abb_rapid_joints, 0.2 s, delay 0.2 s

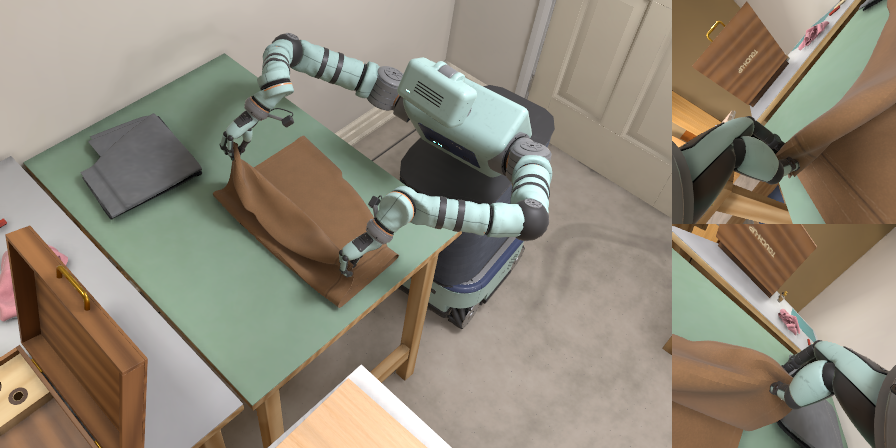R joints 138 87 -78 96 -139 100 -154, 693 -326 148, 19 -6 -98, 93 -31 20, 0, tips 15 35 103, 18 49 106, 1 46 105. L joints 136 59 -85 87 94 -71 71, 744 78 73, 19 -5 -98, -95 25 -19, 0, tips 15 -34 103, 19 -46 107, 4 -38 104. Torso joints 8. Base. Camera 1481 638 1392, -49 -39 -78, -64 77 1
T_ROB_R: MoveAbsJ [137.9,86.9,-77.5,96.0,-139.4,99.8,-153.6], vmax, fine, tool0;
T_ROB_R: g_MoveTo 0.0;
T_ROB_R: Set_thumb [14.8,34.7,102.5];
T_ROB_R: Set_index [17.9,48.6,106.1];
T_ROB_R: Set_middle [0.8,45.9,105.0];
T_ROB_L: MoveAbsJ [136.4,59.2,-84.8,87.0,94.4,-70.9,70.7], vmax, fine, tool0;
T_ROB_L: g_MoveTo 0.0;
T_ROB_L: Set_thumb [15.4,-33.5,103.4];
T_ROB_L: Set_index [18.9,-46.0,106.6];
T_ROB_L: Set_middle [3.9,-37.7,103.9];
Set_torso [8.3];
Set_base [0.0,0.0,0.0];

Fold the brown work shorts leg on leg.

T_ROB_R: MoveAbsJ [138.2,90.0,-77.1,101.2,-138.2,101.9,-153.3], vmax, fine, tool0;
T_ROB_R: Set_thumb [18.1,67.0,82.2];
T_ROB_R: Set_index [15.2,19.9,89.9];
T_ROB_R: Set_middle [4.1,33.5,98.1];
T_ROB_L: MoveAbsJ [137.1,59.2,-85.3,87.6,96.6,-73.2,72.1], vmax, fine, tool0;
T_ROB_L: Set_thumb [18.7,-68.7,81.0];
T_ROB_L: Set_index [14.0,-15.2,88.5];
T_ROB_L: Set_middle [4.2,-27.5,96.7];
Set_base [0.1,-0.1,0.0];
